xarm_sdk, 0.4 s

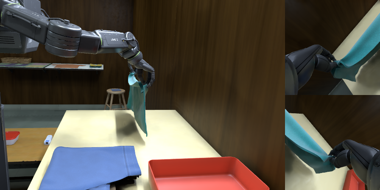R 604 -148 258, 0 0 -100, 98 21 0, 0, tips 10 40 101, 19 49 105, 4 51 106, -11 44 102, -23 45 92. L 604 234 258, 0 0 -100, -98 21 0, 0, tips 14 -39 102, 18 -51 106, 2 -47 104, -10 -43 102, -23 -45 92. Base. Camera 419 -1160 454, 17 96 -23, 99 -16 4
right.set_servo_cartesian([604.5, -148.2, 257.8, 179.9, -0.1, 102.3])
right.set_gripper_position(0)
right.move_thumb(10.4, 39.6, 101.0)
right.move_index(19.3, 49.4, 105.3)
right.move_middle(4.4, 51.2, 105.7)
right.move_ring(-10.8, 44.2, 101.9)
right.move_little(-22.7, 45.5, 91.8)
left.set_servo_cartesian([603.5, 233.6, 258.3, -179.8, 0.1, -101.9])
left.set_gripper_position(0)
left.move_thumb(13.8, -38.9, 102.0)
left.move_index(17.8, -51.0, 105.7)
left.move_middle(2.3, -46.9, 104.1)
left.move_ring(-10.3, -43.3, 102.3)
left.move_little(-23.3, -45.0, 92.1)
base.move(0.0, 0.0, 0.0)

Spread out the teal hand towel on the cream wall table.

right.set_servo_cartesian([604.4, -148.1, 307.8, 180.0, 0.0, 102.2])
right.move_thumb(17.5, 67.6, 81.8)
right.move_index(16.0, 28.1, 94.9)
right.move_middle(4.3, 37.7, 99.2)
right.move_ring(-10.7, 43.6, 101.6)
right.move_little(-22.8, 45.4, 91.8)
left.set_servo_cartesian([604.0, 233.3, 309.0, -179.9, 0.1, -101.9])
left.move_thumb(18.5, -69.5, 80.8)
left.move_index(16.5, -26.6, 94.2)
left.move_middle(3.9, -38.5, 99.6)
left.move_ring(-10.3, -43.5, 102.2)
left.move_little(-23.2, -45.4, 92.1)
